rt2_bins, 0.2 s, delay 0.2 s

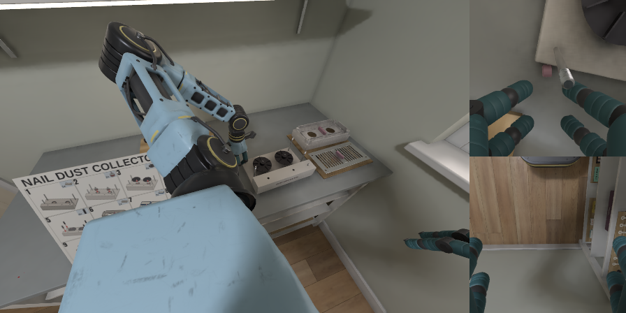R 411 -21 275, 0 0 -100, 0 100 0, 112, tips 19 -66 131, 19 66 131, -19 66 131, -19 -66 131. L 213 491 49, -2 0 -100, 26 -97 0, 25, tips 19 20 131, 19 -21 131, -19 -21 131, -19 21 131. Base. Head 72 49. Camera 76 76 578, 20 63 -75, 95 -30 0

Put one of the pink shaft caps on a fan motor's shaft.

0 128 128 128 128 128 128 0 128 128 128 128 128 128 128 128 128 128 128 128 128 129 120 128 128 122 225 128 127 128 128 128 129 128 128 128 128 128 128 128 128 128 128 128
